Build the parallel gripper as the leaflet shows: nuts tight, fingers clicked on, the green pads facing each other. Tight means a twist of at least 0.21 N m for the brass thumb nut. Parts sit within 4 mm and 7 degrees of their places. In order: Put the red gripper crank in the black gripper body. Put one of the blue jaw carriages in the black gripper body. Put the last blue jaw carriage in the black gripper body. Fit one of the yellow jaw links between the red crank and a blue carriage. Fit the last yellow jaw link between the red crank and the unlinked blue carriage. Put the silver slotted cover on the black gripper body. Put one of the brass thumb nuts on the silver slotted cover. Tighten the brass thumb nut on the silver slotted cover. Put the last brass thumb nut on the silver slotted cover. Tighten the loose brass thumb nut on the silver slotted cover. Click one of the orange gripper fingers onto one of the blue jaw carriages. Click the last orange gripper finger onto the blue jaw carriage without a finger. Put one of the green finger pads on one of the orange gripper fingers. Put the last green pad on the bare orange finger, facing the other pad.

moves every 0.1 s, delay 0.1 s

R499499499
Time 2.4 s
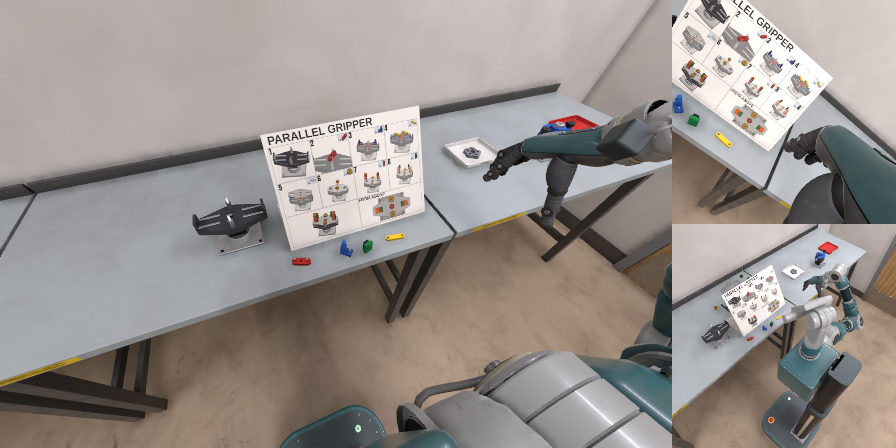C549 R574571327500600501465499594096t515488623i521606624m504606625r487607622l472604602e609590265

hold
Ri501500500r500489501l500498501
R499500499i502500500m501500500r500458494l502476507
Rm502500500r502437467l506446496
Rr503452448l507440467
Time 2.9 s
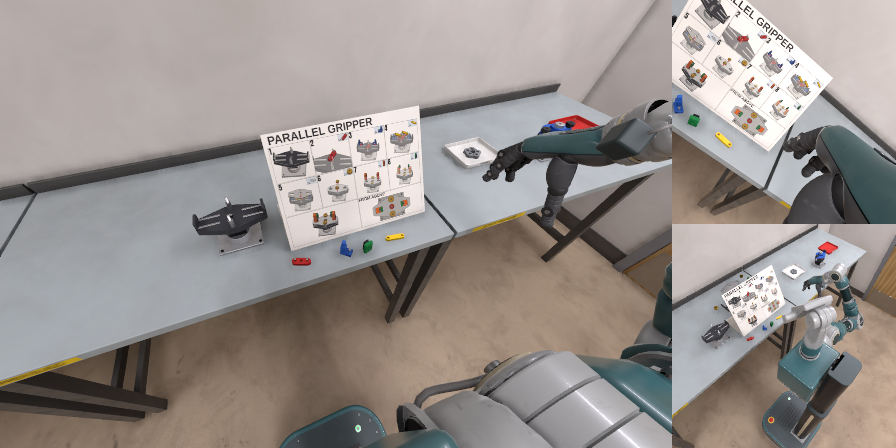C549 R574571327500600501465499594096t515488623i523605624m505606625r487574619l473587608e609590265

Ri501500500l505464455
Rr501497481l501491466
Rr500500496l500501485
Rr500500498l500501496
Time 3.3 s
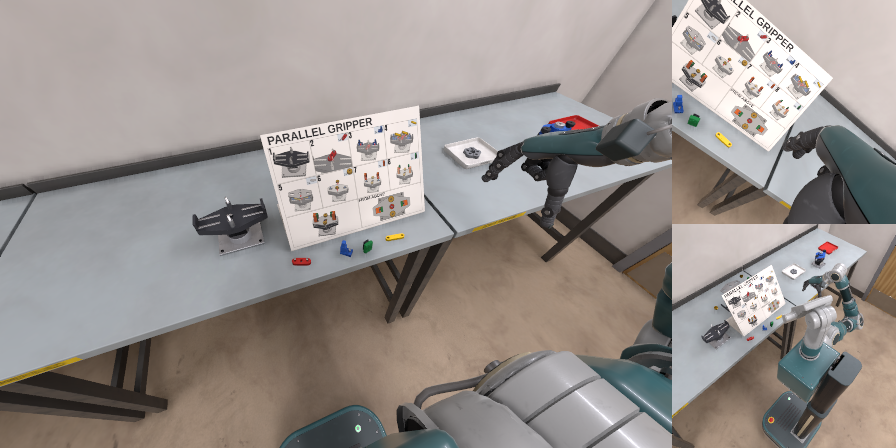C549 R574571327500600501465499594096t515488623i524605624m506606625r490539570l479538563e609590265

R499497499r500501496l500501498
R499492499e500494499
R499485499r500500498e499487499
R499479499e499481499
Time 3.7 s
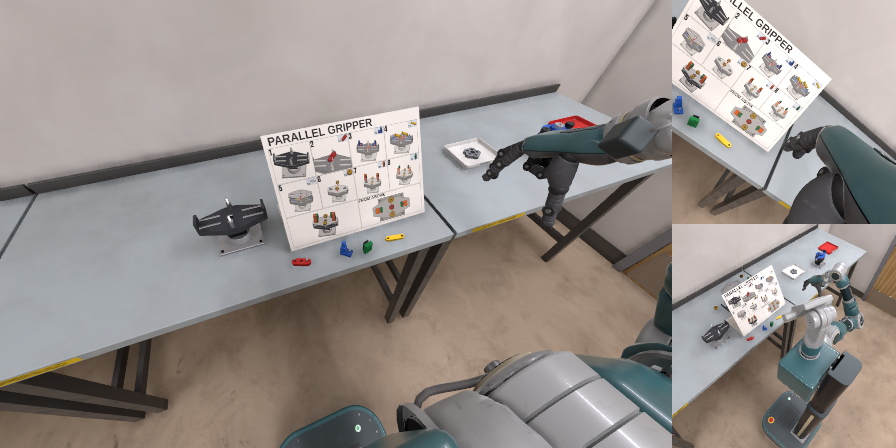C549 R574571327500600501465499594096t515488623i524605624m506606625r490540566l478539560e609590265

R499474499e500477501
R499472499e501475501
R499473499e501475501
R499477499e500479499
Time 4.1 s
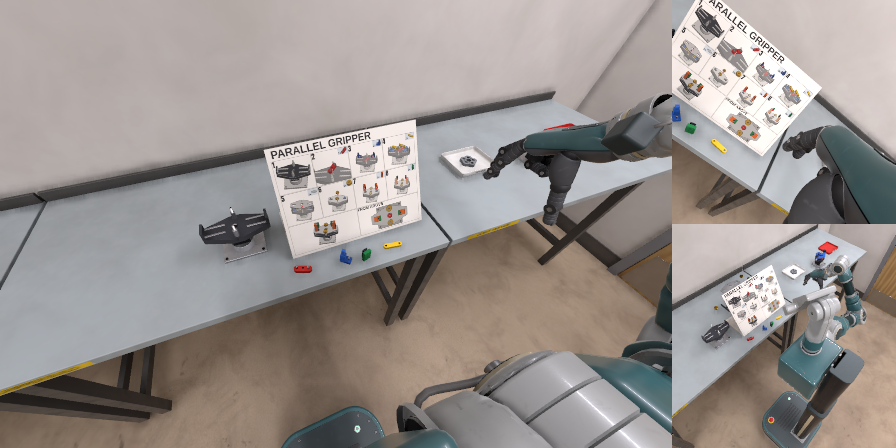C549 R574570327500600501465499594096t515488623i524605624m506606625r490540566l478539560e609590266

R499477499e499480499
R499478499e499480499
R499478499e500480499
R499479499e500481499
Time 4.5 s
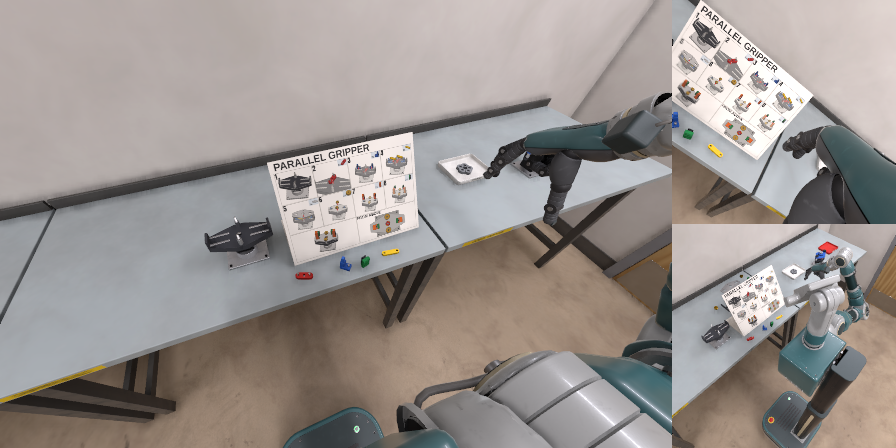C549 R574570327500600501465499594096t515488623i524605624m506606625r490540566l478539560e609589266

R499479499e499481499
R499479499e499481498
R499478499e499479499
R499479499e499480498
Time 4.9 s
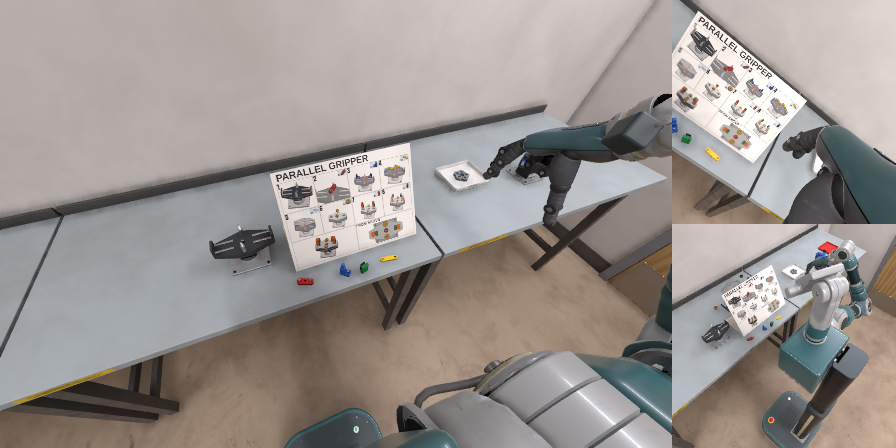C549 R574570327500600501465499594096t515488623i524605624m506606625r490540566l478539560e609588266

R499484499e498485496
R499492499e498493496
hold
hold
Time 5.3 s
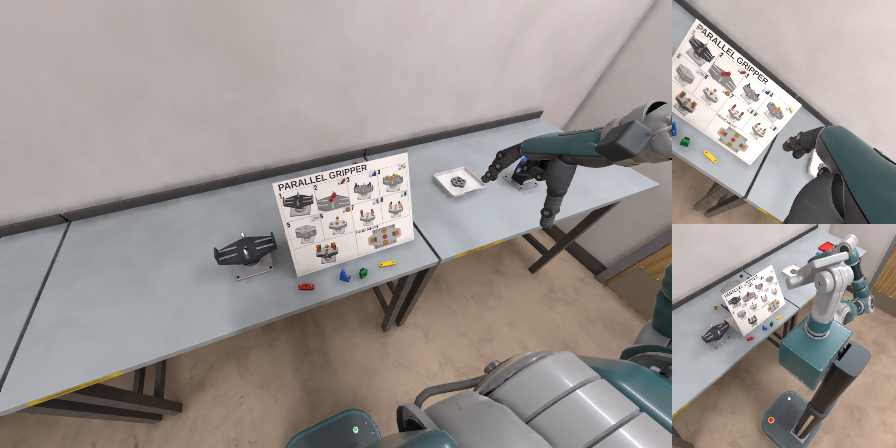C549 R574572327500600501465499594096t515488623i524605624m506606625r490540566l478539560e609590265

hold
hold
R490509501t500501500i500497501m500499500e503500490
R480522505t500506501i500490501m500493500e506497480
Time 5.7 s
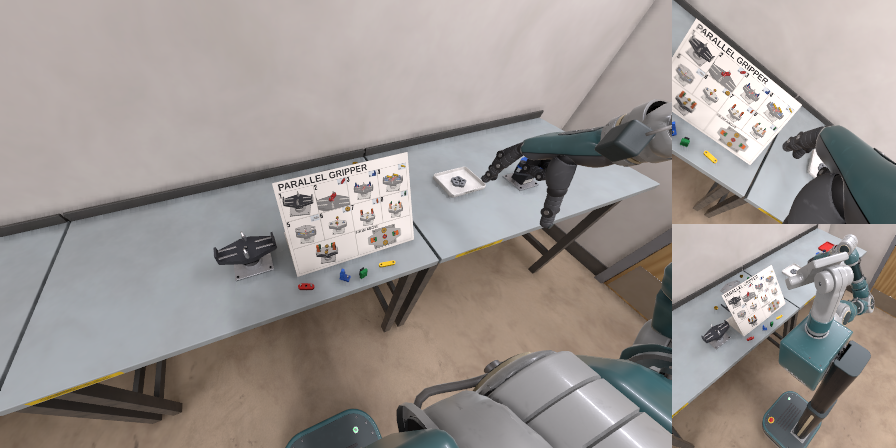C549 R573572327500600501465499594096t515488623i524605624m506606625r490540566l478539560e609590265

R469535507t500511501i500486501m500488500e506497477
R463542510t500515501i500488500m500488500e503500483
R459548511500500500500t500512500i500490500m500488500e500503492
R458549512t500512500i500489500m500488500e498505500
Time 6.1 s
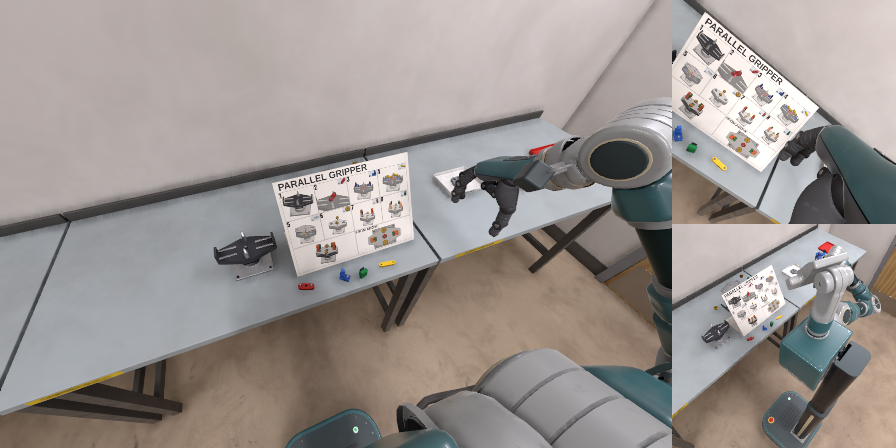C549 R561587331500600500465500594074t515502624i524590626m506593625r490540566l478539560e611588258

R457549512t500513500i500489500m501488500e499501505
R457548512t500513500i500489500m501488500
R459546511t500510500i500490500m500488500
R462542510t500508500i500494500m500495500
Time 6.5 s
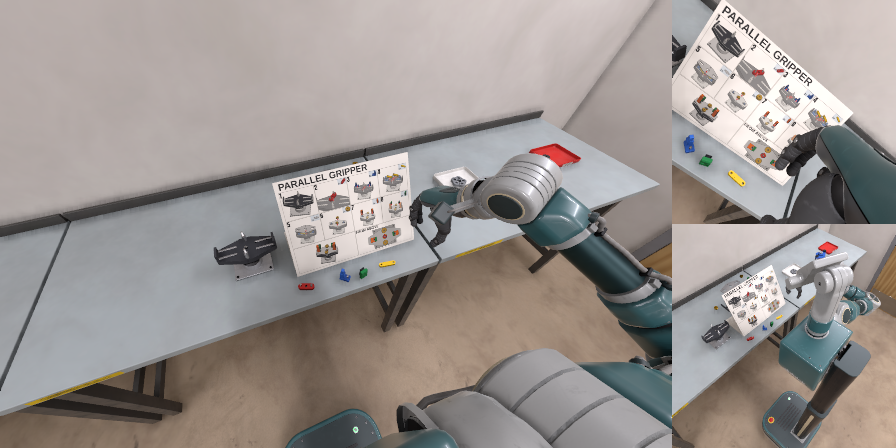C549 R544607336501600499465501594044t515517624i524575626m507577625r490540566l478539560e611587261

R467537509501500501500t500502500i500497500m500495500
R472531507t500503500
R478524506t500506499i500495499m500495499r500500499l501500499
R482517504t500501500i500499500m500499500r500500499l501500500
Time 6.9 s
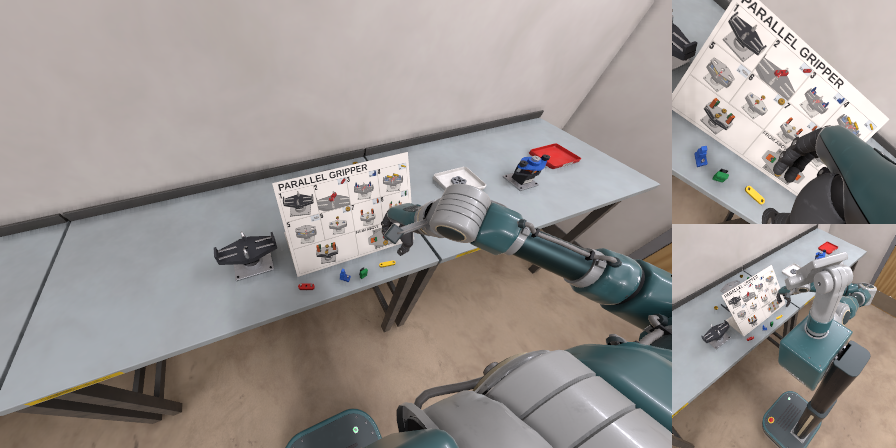C549 R533622340501600500465501594033t515522624i524571626m507571625r490540566l478539560e612578271

R489509502r499500500
R495503500t500498500i500502500r500500501
hold
R499500499
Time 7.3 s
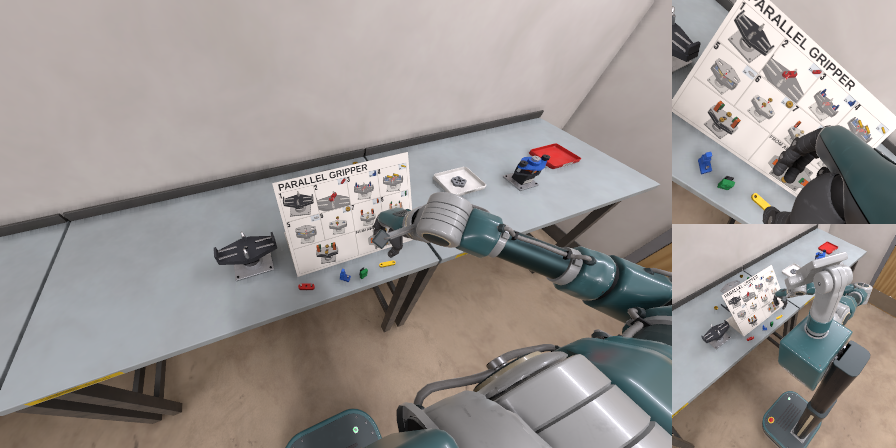C549 R530625341500600500465500594032t515523624i524570626m507570625r490540566l479539560e610580275

hold
R498499500
R495498503502500501500e501498501
R492498506504499503500e500497502
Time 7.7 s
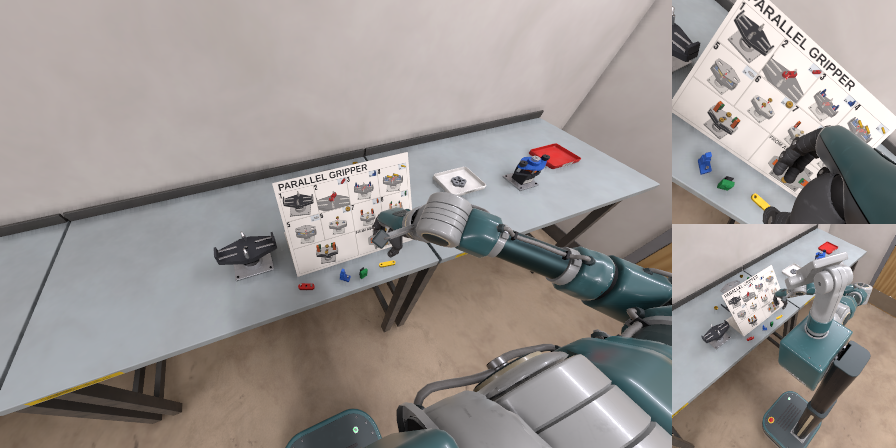C549 R529625341500600500465500594032t515523624i524570625m507570625r490540567l479539560e610580276

R489496510505499504500e500501502
R486495513507499506500e497504503
R482493516509498507500e496505505
R477492518511497509500e495505506
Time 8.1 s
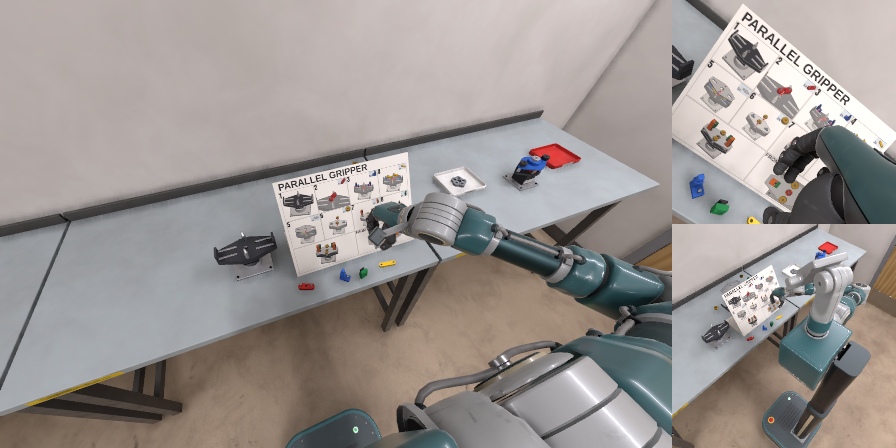C549 R526624346495600507464492593032t515523624i524570625m507570625r490540567l479539560e609581277

R473489520512496510500e494506508
R469486520514494511500e492506510
R466484519515492511500e491507512
R461481517516491512500e490506514
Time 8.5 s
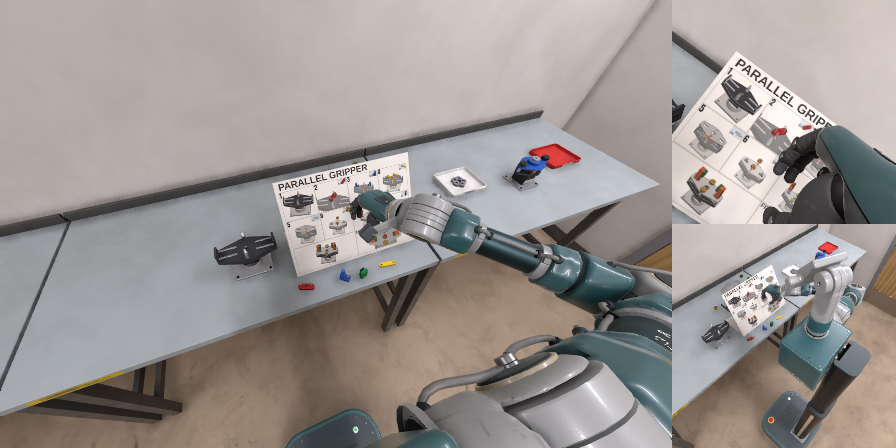C549 R513619356479595525460469586032t515523624i524570625m507570625r490540567l479539560e606585281

R457478514517489512500e488505516
R453476509517486512500e487504518
R450476504518483511500e486503520
R448476497518480510500e484502522
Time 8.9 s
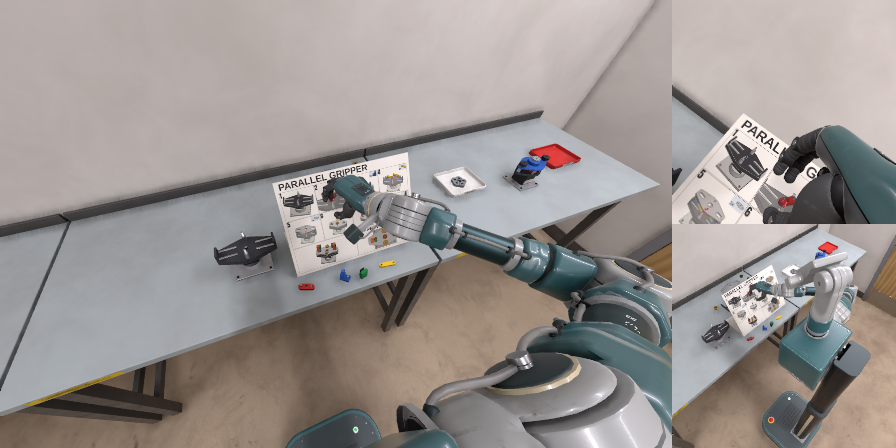C549 R495610362459582540454444569032t515523624i524570625m507570625r490540567l479539560e601588288

R447476490518477508500e483499523
R447479482518475507500e482497524
R448483475517473504500e481493525
R452489468516471501500e480491525
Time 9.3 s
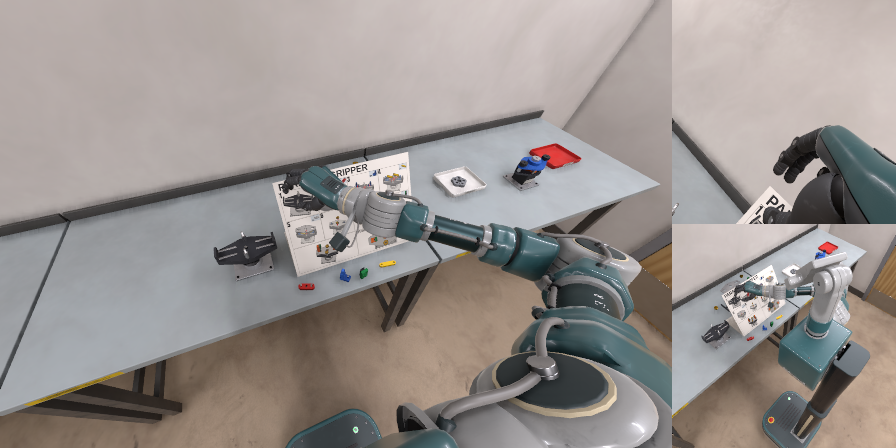C549 R473601358438567542443426535032t515523624i524570625m507570625r490540567l479539560e593587298

R457494464516470498500e480487525
R465503461516469495500
R473511461515469491500
R481517463513470489500e481480522
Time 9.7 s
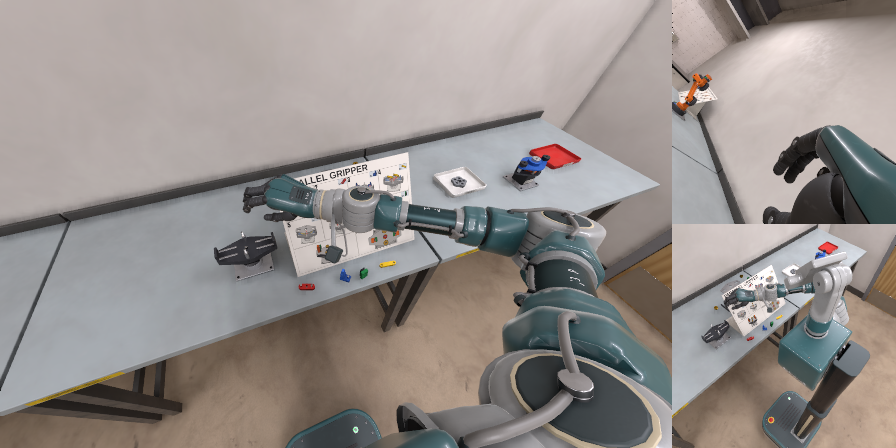C549 R457601344427563527433426492032t515523624i524570625m507570625r490540567l479539560e585582308

R490522466513472486500e481479520
R500527472512473483500e483476518
R508529479512476481500e485473516
R515529486511478479500e485474514
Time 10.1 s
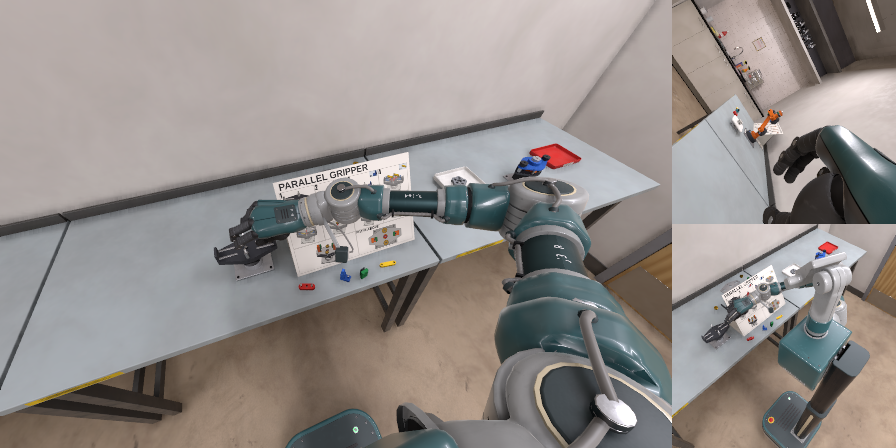C549 R454611331434574511430445453032t515523624i524570625m507570625r490540567l479539560e578573317

R520528492510481479500e488475511
R524525498509484479500
R526522503509487480500
R527518506508489481500
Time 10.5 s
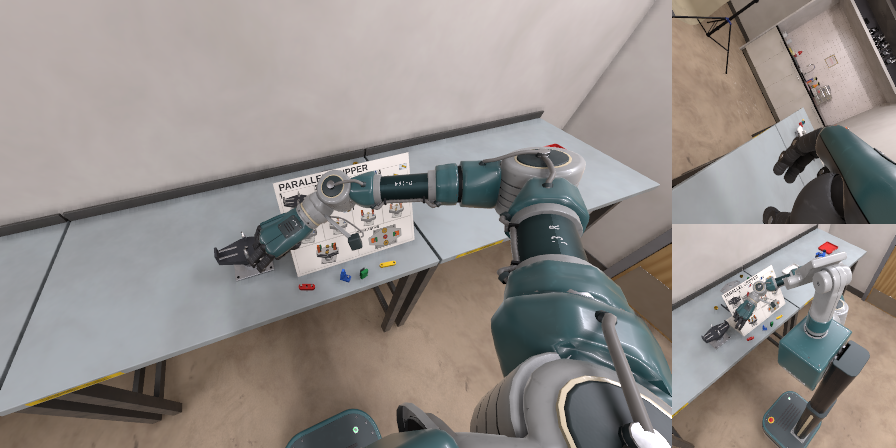C549 R464623329456589508433473431032t515523624i524570625m507570625r490540567l479539560e573563321

R525514507507491483500e492481505
R522510508506493486500e493482504
R518506507505495488500
R513504505503497491500
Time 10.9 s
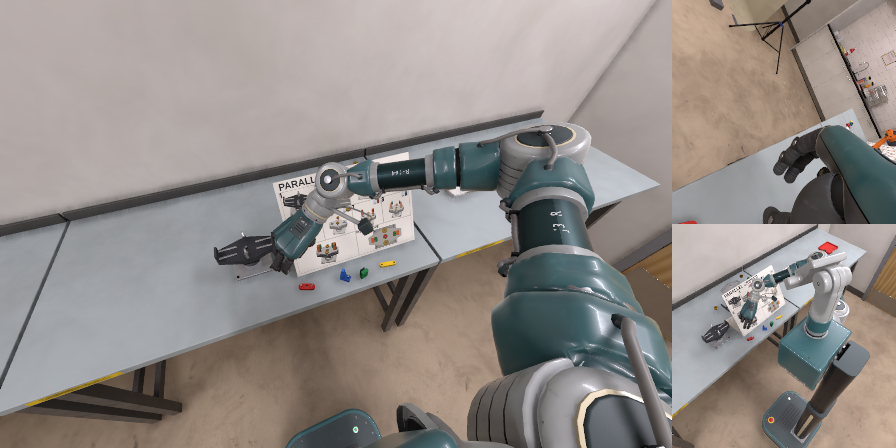C549 R474628332473596512438492422032t515523624i524570625m507570625r490540567l479539560e570555323

R507502502502499495500
R503501500
hold
hold
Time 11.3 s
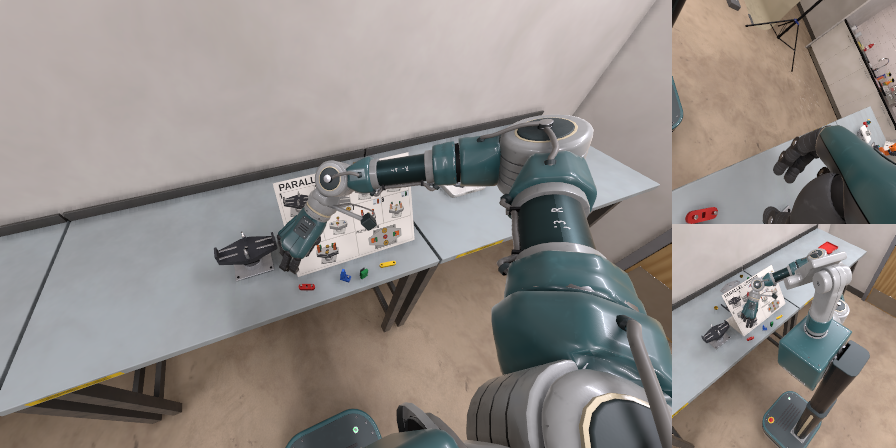C549 R478630334481597514440500420032t515523624i524570625m507570625r490540567l479539560e570553324

R499499499
hold
hold
R499499498
R499499497
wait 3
R499510501500493499500
